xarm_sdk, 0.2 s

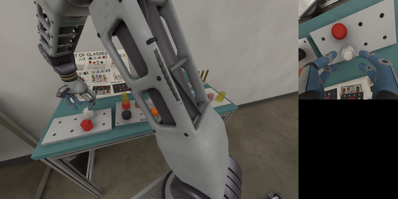R 815 221 97, 0 0 -100, 55 83 0, 54, tips 19 -35 146, 18 35 146, -18 35 146, -18 -35 146. Base. Camera 300 147 467, 66 -39 -64, -51 -86 0
arm.set_servo_cartesian([815.4, 221.1, 96.7, -179.8, 0.2, 146.4])
arm.set_gripper_position(361)
arm.move_thumb(19.0, -34.9, 146.2)
arm.move_index(18.4, 34.7, 146.3)
arm.move_middle(-18.4, 34.9, 146.1)
arm.move_ring(-18.4, -35.0, 145.9)
base.move(0.0, 0.0, 0.0)

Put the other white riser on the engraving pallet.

arm.set_servo_cartesian([815.5, 221.2, 93.7, -180.1, 0.2, 146.4])
arm.set_gripper_position(364)
arm.move_thumb(19.0, -35.8, 146.2)
arm.move_index(18.4, 34.4, 146.3)
arm.move_middle(-18.4, 35.2, 146.1)
arm.move_ring(-18.4, -35.3, 145.9)
base.move(0.0, 0.2, 0.0)
